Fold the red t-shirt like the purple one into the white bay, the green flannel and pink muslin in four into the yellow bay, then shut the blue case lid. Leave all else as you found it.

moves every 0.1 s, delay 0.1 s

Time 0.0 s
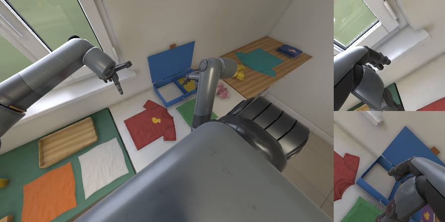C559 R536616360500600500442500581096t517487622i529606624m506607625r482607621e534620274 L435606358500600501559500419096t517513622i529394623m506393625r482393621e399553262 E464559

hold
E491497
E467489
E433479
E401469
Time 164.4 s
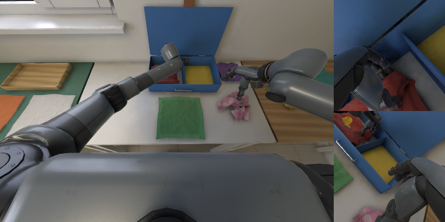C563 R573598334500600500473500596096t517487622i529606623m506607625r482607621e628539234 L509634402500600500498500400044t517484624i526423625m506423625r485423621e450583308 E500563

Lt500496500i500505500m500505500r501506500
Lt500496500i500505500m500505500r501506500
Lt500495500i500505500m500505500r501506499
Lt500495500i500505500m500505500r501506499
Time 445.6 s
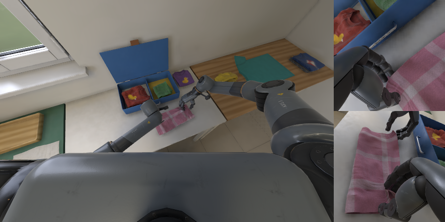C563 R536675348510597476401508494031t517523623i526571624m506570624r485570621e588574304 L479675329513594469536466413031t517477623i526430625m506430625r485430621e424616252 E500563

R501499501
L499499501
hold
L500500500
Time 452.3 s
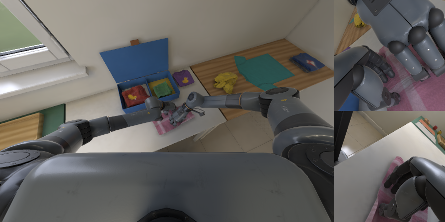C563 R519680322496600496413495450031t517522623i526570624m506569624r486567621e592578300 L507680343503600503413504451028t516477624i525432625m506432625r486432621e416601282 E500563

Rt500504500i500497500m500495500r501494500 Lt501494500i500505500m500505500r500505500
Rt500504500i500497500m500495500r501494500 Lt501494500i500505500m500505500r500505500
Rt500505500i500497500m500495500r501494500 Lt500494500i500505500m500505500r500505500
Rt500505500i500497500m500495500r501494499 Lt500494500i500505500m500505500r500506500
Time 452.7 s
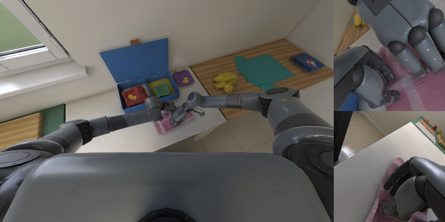C563 R519680322496600496413495450023t517525624i525566624m506563624r486559621e592578300 L507680343503600503413504451018t517473624i525438625m506438625r486438621e416601282 E500563

Rt500505500i500497500m500495500r501494499 Lt500493500i499505500m500505500r500506500
Rt500505500i500497500m500495500r501494500 Lt501493500i499505500m500506500r501506500
Rt500505500i500496500m500495500 Lt501492500i499506500m500506500r501506500
Rt500506500m500495500r500495500 Lt501492499i499506500m500506500r501506500
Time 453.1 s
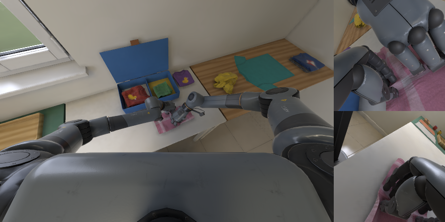C563 R519680322496600496413495450015t517529624i525563624m506557625r487552621e592578300 L507680343504600503413504451007t516468625i524444625m506444625r487445621e416602282 E500563

Rt500506500i500496500m500495500 Lt500491499i499506500m500506500r501506500
Rt500506500i500496500m500495500 Lt500495499i499507499m500506500
Rt500507500m500494500 Lt502484495i499509497m500504498
Rt500507499i500496500 Lt503471489i499516494m500508496
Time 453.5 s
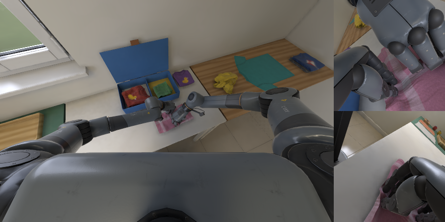C563 R519680322496600496413495450005t516534624i525559624m506552625r487548621e592578300 L507680343504600503413505451000t516466625i524448625m506450626r487452621e416602282 E500563

Rt500506499i500496500m500498499 Lt505462483i498520491m500510494
Rt501502499i500495500
Ri500495500
Ri499494500
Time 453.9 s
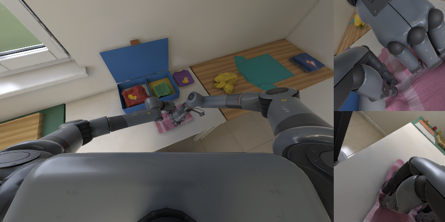C563 R519680322496600496413494450002t516535624i524555625m506551625r487548621e592578300 L507680342504600503413505451000t516464625i524449625m506450625r487452621e416602282 E500563

Ri499493499
Rt501508498i500495498m500497499
Rt502520493i499490495m500494497
Rt504531487i499484492m500491495
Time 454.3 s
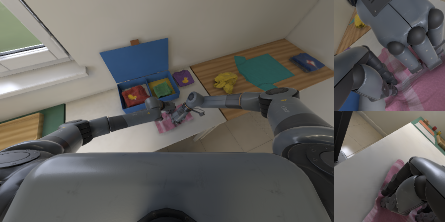C563 R518680322496600496413494450001t517533624i524551625m506551625r487548621e592578300 L507680342504600503413505451000t516464625i524449625m506450625r487452621e416602282 E500563

Rt504536484i499483491m500489494
hold
hold
hold
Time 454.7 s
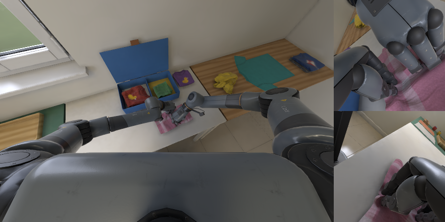C563 R519680322496600496413494450000t516536624i524552625m506551625r487548621e592578300 L507680342504600503413505451000t516464625i524449625m506450625r487452621e416602282 E500563

hold
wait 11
R501498500501500499500 L499498501
R501493499 L499492501499500501500
R500485500501500499500m500488494 L499485501
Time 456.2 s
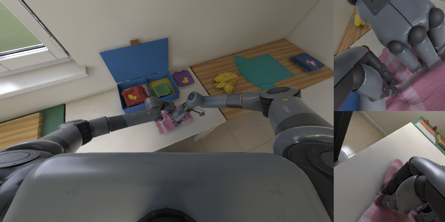C563 R519679322497600497413495450000t516537624i524553625m506551625r487548621e592577300 L507679342504600502413504451000t516463625i524449625m506450625r487452621e416601282 E500563

R500479500502501499500 L500479500499500501500
R500477499502501499500 L500476499499500502500
R500477499502500499500 L501476500
R500477500502500499500 L501477500499501501500
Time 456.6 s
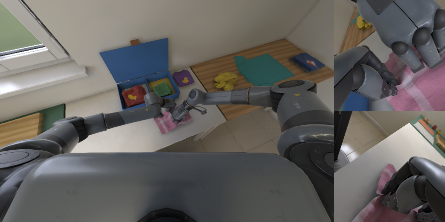C563 R519670322498600499413498451000t516537624i524553625m506552626r487548621e596571301 L507670342501600501413502451000t516463625i524449625m506450625r487452621e413599283 E500563

R500478500502500499500 L500477501
R500478500502501499500 L500477501
R500477500 L500478500
R500477500501500499500 L500477500501501499500
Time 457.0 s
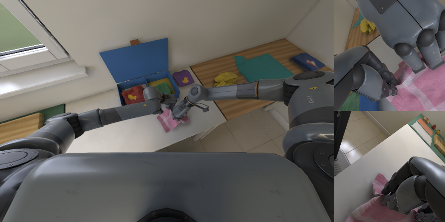C563 R519660322500600503413501451000t516537624i524552625m506552626r487548621e600562301 L507660342501600500413501451000t516463625i524449625m506450625r487452621e410595285 E500563

R500477500501500499500 L501477501
R500477501502501500500 L500477502
R501478502502501500500 L501477502500500499500
R501478502501501499500 L501477502501501499500
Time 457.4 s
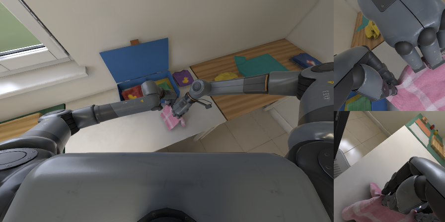C563 R519650322500600506412503452000t516537624i524552625m506552626r487548621e603555301 L507650343502600501412502452000t516463625i524449625m506450625r487452621e407592287 E500563

R500477502501501499500 L501477502501501499500
R500477501 L501478502500501499500
R500478501502500500500 L501478503
R500482502 L501482503500500499500
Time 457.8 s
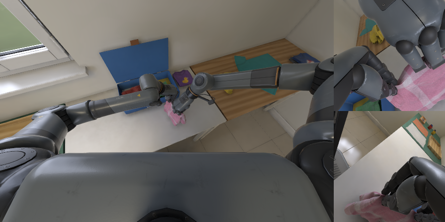C563 R519640323501600507412505453000t516537624i524552625m506552626r487548621e605548300 L508640344504600502412504453000t516463625i524449625m506450625r487452621e406588289 E500563

R500488501501500499500 L501488501500500499500
R500493500 L501493501
hold
L499500500
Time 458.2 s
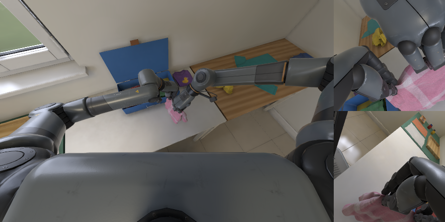C563 R519635323502600509412506453000t516537624i524552625m506552626r487548621e606544299 L508635345505600502412505453000t516463625i524449625m506450625r487452621e405586290 E500563

hold
hold
hold
R500500500
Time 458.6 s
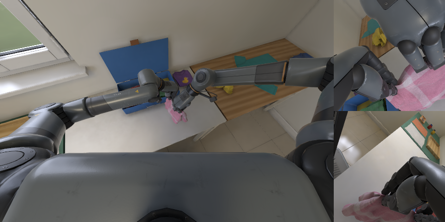C563 R519635324502600509412506453000t516537624i524552625m506552626r487548621e606544299 L508635344505600502412505453000t516463625i524449625m506450625r487452621e405586290 E500563

hold
hold
hold
hold
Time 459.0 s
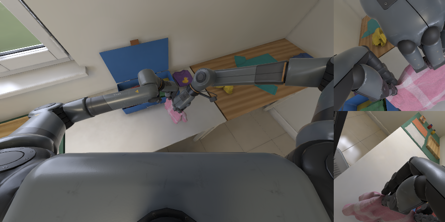C563 R519635324502600509412506453000t516537624i524552625m506552626r487548621e606544299 L508635344504600502412505453000t516463625i524449625m506450625r487452621e405586290 E500563

hold
R500494505501501500500 L500494505501501499500
R499488511502502499500 L500488511502501498500
R498483517503502497500 L500483518503501498500
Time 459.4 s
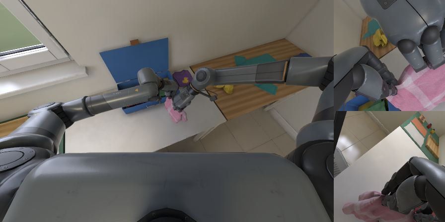C563 R519634325502599510411507454000t516537624i524552625m506552626r487548621e606544299 L508633346506600503411507454000t516463625i524449625m506450625r487452621e405586290 E500563

R497480521503502497500e492484507 L499480522504502497500e499487510
R497482524503502497500 L498482525504502496500
R497488526504502496500 L498489527504502496500
R497494527504502496500 L498494527504502496500
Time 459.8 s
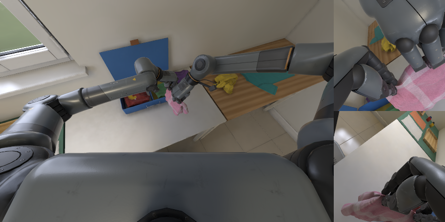C563 R518626335508599515410513457000t516537624i524552625m506552626r487548621e603538302 L507626356510599509411513457000t515463625i524449625m506449625r487452621e405581294 E500563

R497498527504503496500 L498497528504502496500
R497499528505503496500 L498499528504502496500
R497498528505502496500 L497499529505502495500
R496499528504502496500 L497500530505501495500
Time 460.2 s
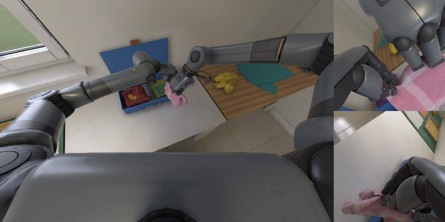C563 R517625347514597520410521462000t516537624i524552625m506552626r487548621e597536306 L507624369517598514410521461000t515463625i524449625m506450625r487452621e407579297 E500563

R495499530504503496500 L497500530504501496500
R496499531504503495500 L496499531504502496500
R496500531505502496500 L496500532504502496500
R495500532505502496500 L496500533505502496500
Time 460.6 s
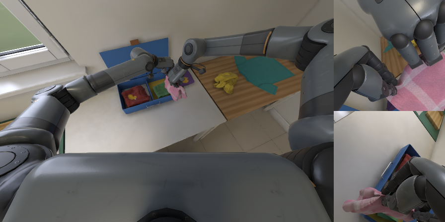C563 R516625361522594525410529467000t516537624i524552625m506552626r487548621e589536311 L506624383524595519411530465000t515463625i524449625m506450625r487452621e411577301 E500563

R495499532504502496500 L496500532505502496500
R496499526504502497500 L497500526504501497500
R497500518503502498500 L497500519502501498500
R499500509 L499499509
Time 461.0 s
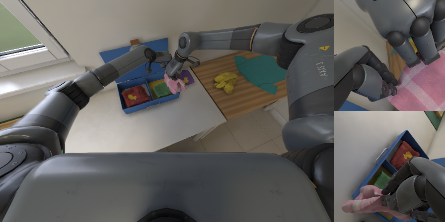C563 R514625374527592530411536471000t516537624i524552625m506552626r487548621e580538315 L505624395530592524412536469000t515463625i524449625m506450625r487452621e418577305 E500563

R499499502501500499500 L500499502501500500500
R500499499
hold
hold
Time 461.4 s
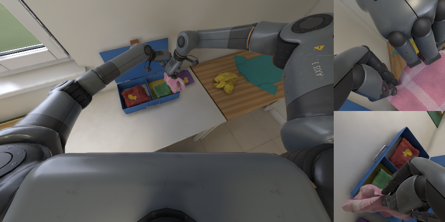C563 R514624375528591530411537472000t516537624i524552625m506552626r487548621e578538316 L504624397530592525412537470000t515463625i524449625m506450625r487452621e420577306 E500563

hold
hold
hold
L500500499
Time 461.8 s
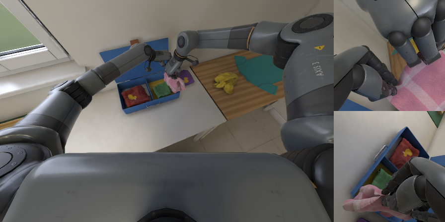C563 R514625375528591530411537472000t516537624i524552625m506552626r487548621e578538316 L504624397530592525412537470000t515463625i524449625m506450625r487452621e420577306 E500563

hold
L500499500
R500499500
Re501502499 Le498502501
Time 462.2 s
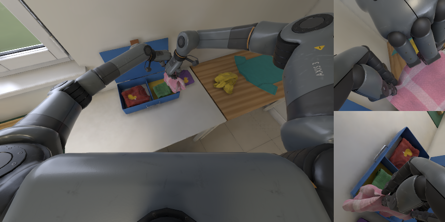C563 R514625375528591530411537472000t516537624i524552625m506552626r487548621e578538316 L504624397530592525412537470000t515463625i524449625m506450625r487452621e420577306 E500563

Re502504499 Le496505502
Re503506498 Le496508502
R500498500e503506498 Le496509502
Re502508498 L500498500e496510502
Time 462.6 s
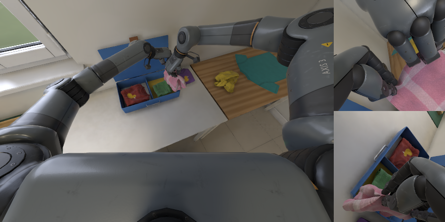C563 R514620375528591530411537472000t516537624i524552625m506552626r487548621e579535315 L504619397530592525412537470000t515463625i524449625m506450625r487452621e419574306 E500563

Re502508498 Le496511502
Re502509498 Le496511502
Re502510498 Le497511502
Re502509498 Le497511502
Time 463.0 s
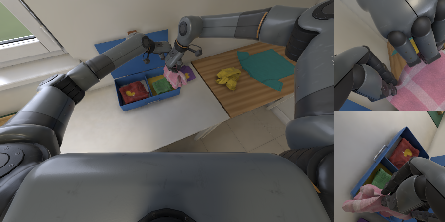C563 R514611375528591530411537472000t516537624i524552625m506552626r487548621e580531314 L504611397530592525412537470000t515463625i524449625m506450625r487452621e417571307 E500563

R500500500e501509498 L500500500e497511502
Re501510498 Le497511502
R500500500e501509498 Le498510502
Re501507498 L500500500e499508502
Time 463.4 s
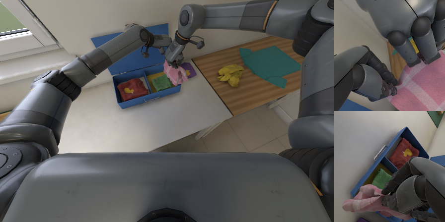C563 R514603375528591531411537472000t516537624i524552625m506552626r487548621e581527313 L504603397530592525412537470000t515463625i524449625m506450625r487452621e416567308 E500563

Re500505499 Le499505501
hold
hold
hold
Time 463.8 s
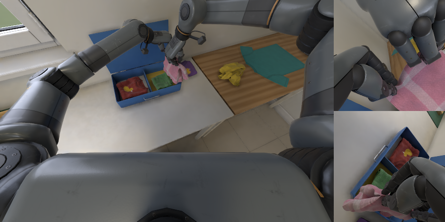C563 R514600375528591530411537472000t516537624i524552625m506552626r487548621e581526313 L504600397530592525412537469000t515463625i524449625m506450625r487452621e415566308 E500563

hold
hold
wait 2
R501500504 L502500504501501499500
R503500509502501499500 L504500510502501498500
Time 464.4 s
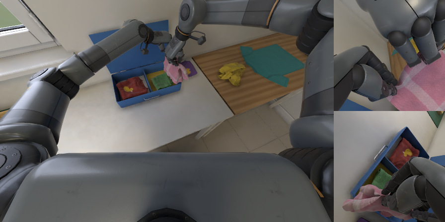C563 R514600375528591530411537472000t516537624i524552625m506552626r487548621e581526313 L504600397530592525412537470000t515463625i524449625m506450625r487452621e415567308 E500563

R505501515503502497500 L505501516503501497500
R507501519504502496500 L507501520504501496500
R509501519504502495500 L509501520504501495500
R511501518504502495500 L511501518504501495500
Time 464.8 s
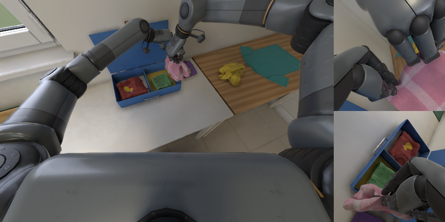C563 R516600382532589533412541475000t516537624i524552625m506552626r487548621e578527314 L507600404535590528413542473000t515463625i524449625m506450625r487452621e422568311 E500563

R512501517504502496500 L512502517504502496500
R513501516504502495500 L513502516505502496500
R517503515504501494500 L517503516506501495500
R519504516504502493500 L518505516506501494500
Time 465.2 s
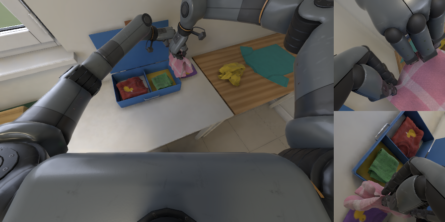C563 R521601390540584537415549481000t516537624i524552625m506552626r487548621e575527315 L512600412542585532416549478000t515463625i524449625m506450625r487452621e433569314 E500563

R516506513504502493500 L516506513506501494500
R511508509504502494500 L512509509505501495500
R506514504503501496500 L505515505503500497500
R501519501 L501519501502500499500e522491503
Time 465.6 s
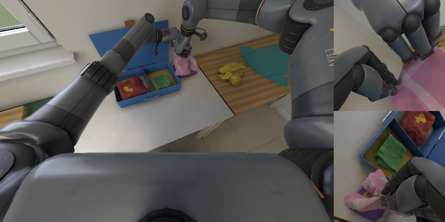C563 R528604395549578540420558486000t516537624i524552625m506552626r487548621e573528316 L520603418550578538420558484000t515463625i524449625m506450625r487452621e448567315 E500563

R499520499500500500500 L499520499e523495501
R498518498 L499519496499500501500e515511495
R493514496499500502500 L493518494498500502500e500524492
R486511493499499503500 L484511496499499503500e487529491
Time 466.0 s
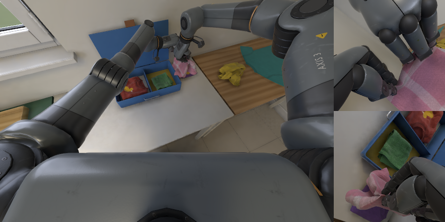C563 R529612396549577541420559486000t516537624i524552625m506552626r487548621e572532317 L520611417550577538421559485000t515463625i524449625m506450625r487452621e456566315 E500563

R479508492 L479508494e479532488
R476508490500499502500 L476508491499499502500
R477508490499499503500 L477508490499499503500
R479508490499499503500 L479508490499499503500
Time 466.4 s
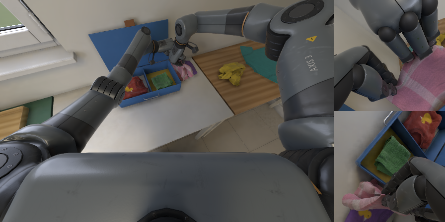C563 R521616392546579540418556485000t516537624i524552625m506552626r487548621e569534318 L512616414547580538419556483000t515463625i524449625m506450625r487452621e449579310 E500563

R481509491499499504500 L481509491499499503500
R482510492498499505500 L482509492498499504500
R483510492498499505500 L483510492497499505500
R483510493498498505500 L483510492497499505500
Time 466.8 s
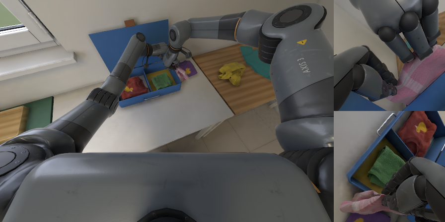C563 R512620388541583539415550482000t516537624i524552625m506552626r487548621e567537319 L502620411542583537416551480000t515463625i524449625m506450625r487452621e441587305 E500563

R482510493498498506500 L482510493497499505500
R482510492498499506500 L483510493497499505500
R483511492498498506500 L483511493497499506500
R484511493497498507500 L484510493497499507500
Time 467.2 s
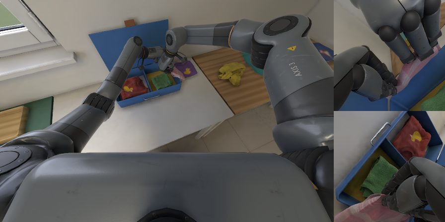C563 R503625385533587537412542479000t516537624i524552625m506552626r487548621e566541319 L494624407534588533413543476000t515463624i524449625m506449625r487452621e437590302 E500563

R484510494497498508500 L484510493496499508500m500511494
R484511493496498508500 L484511493496498509500
R484512492496497508500 L484511493496498509500
R485511493496497508500 L484511493496498508500
